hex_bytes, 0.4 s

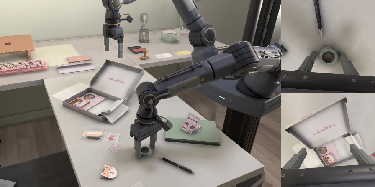R -117 393 1151, 0 100 0, 59 0 -81, 110. L 35 609 718, 0 100 0, -73 1 -69, 61. Camera 628, 1 47 88, 100 -3 0

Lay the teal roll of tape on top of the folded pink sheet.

8008008008008008000008017FF7DC800800800A78
